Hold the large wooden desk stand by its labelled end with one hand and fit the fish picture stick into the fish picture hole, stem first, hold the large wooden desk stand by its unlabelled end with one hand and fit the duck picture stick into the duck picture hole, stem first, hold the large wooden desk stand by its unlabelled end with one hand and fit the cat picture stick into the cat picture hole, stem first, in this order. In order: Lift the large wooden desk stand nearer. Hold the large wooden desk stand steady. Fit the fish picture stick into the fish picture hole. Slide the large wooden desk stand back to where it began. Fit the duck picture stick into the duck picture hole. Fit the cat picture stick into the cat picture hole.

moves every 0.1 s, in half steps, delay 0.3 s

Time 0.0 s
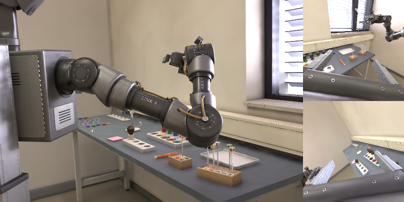C508 R526502571480510598594532516110e533544466 L410533614598507480479517404110e296559600

hold
R504504501
R511510503501500498484
R522520507504498493500
R536534511507498488500
R553550515509498485500
R567562518510498483500
R578572521512496481500
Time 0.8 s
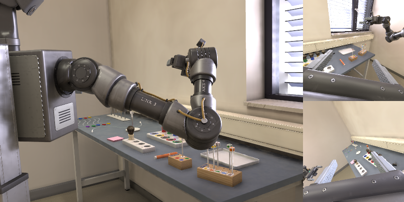C508 R529505572480509598594528517094e532545466 L410533614598507480479517404110e296559600

R580574523513496478500
R582576522512498476500
R580576523512498476500
R580576523512498476500
R582576522513498478500
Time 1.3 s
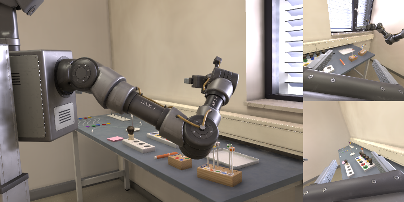C508 R546521577478503597597512522094e529552466 L410533614598507480479517404110e296559600

R581574517509498477500
R580576513504502476500
R580574504498506476500
R578576497492508475500
R577572487485512473500
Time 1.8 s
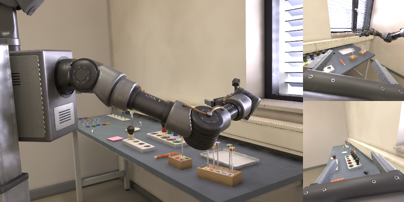C508 R567541582475497597596489525094e534546472 L410533614598507480479517404110e296559600

R577572478479516474500
R578572474475518475500
R577574472473520474500
R575574471473518474500
R571572470473516476500e508482525
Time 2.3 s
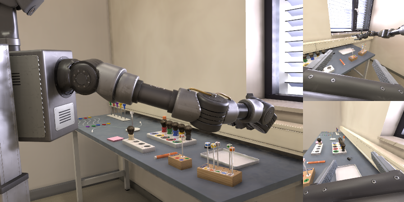C508 R589562579485513598593467519094e539536480 L410533614598507480479517404110e296559600

R559562464475512482500e505484519
R541556457476506488500e504488516
R519546446476498494500
R499536438478490502500
R478528429478484510500
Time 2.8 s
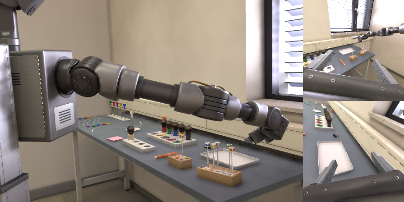C508 R606580570502537593587453517094e542531487 L410533614598507480479517404110e296559600

R461520421477478516500
R453516415476474519500
R447512414478472520500
R445512413479472522500
R447512412479472522500
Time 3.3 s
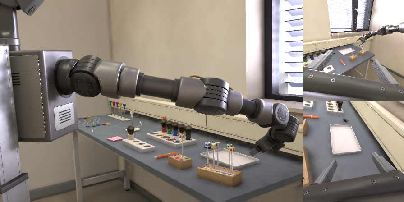C508 R603588553488554583585463537094e543526487 L410533614598507480479517404110e296559600

R447514421479472522500
R447516431480474520500
R449522447484478517500
R451528463487484514500
R457534484492488510500
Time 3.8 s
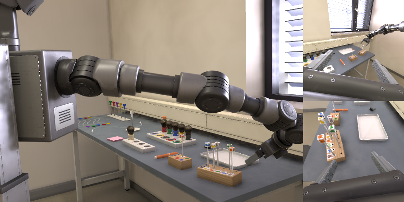C508 R590591531459563566578487561094e543522485 L410533614598507480479517404110e296559600

R461536502495492505500
R470534512497496503500
R480524511
R489512507
R495504503
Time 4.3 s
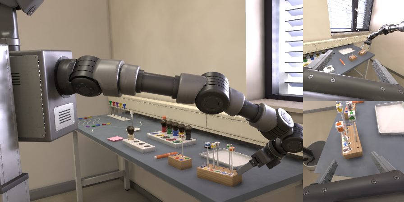C508 R579599525446564555571499571094e543523484 L410533614598507480479517404110e296559600

hold
hold
R498500500
R492508508
R482518517
R473528525
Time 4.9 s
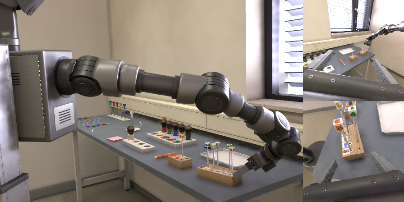C508 R577602527446564554571500571094e543523484 L410533614598507480479517404110e296559600

R470532528
R472530528
R477526522
R486518516
R490512511
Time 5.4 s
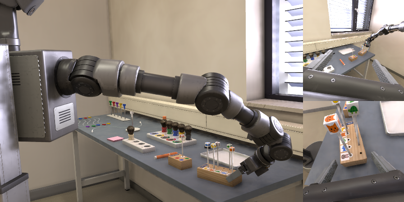C508 R571608532446564554571500571094e543523484 L410533614598507480479517404110e296559600

hold
hold
hold
R500500498500500500460
R500500500500500500460
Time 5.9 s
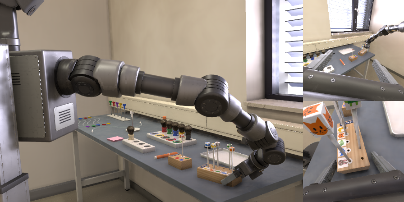C508 R568611535446564554571500571094e543525485 L410533614598507480479517404110e296559600

R500500500500500500460
R498498500500500500460
R498498500500500500460
R500498500500500500490
R500498500500500500490
R500498500500500500490
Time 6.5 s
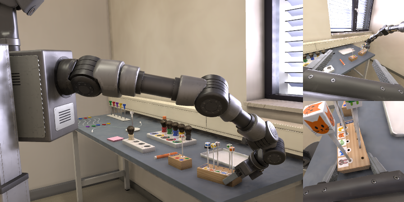C508 R568611535446564554571500571070e543525485 L410533614598507480479517404110e296559600

hold
hold
hold
hold
hold
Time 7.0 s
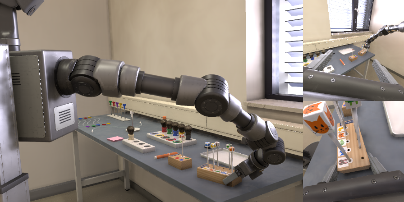C508 R568611535446565554571500571070e543525485 L410533614598507480479517404110e296559600

hold
R500498498
hold
hold
R500484500
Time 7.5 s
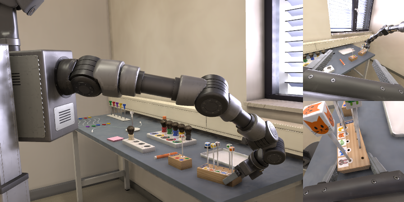C508 R568611535446565554571500571070e543525485 L410533614598507480479517404110e296559600

R500472500
R500464502
R498466500502500501500
R498478500
R498490500
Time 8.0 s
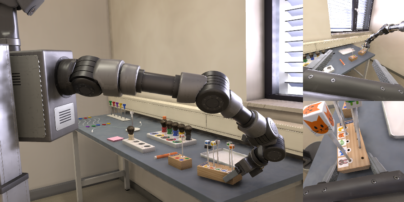C508 R568608535446565554571500571070e543522484 L410533614598507480479517404110e296559600

hold
hold
hold
hold
R498494500
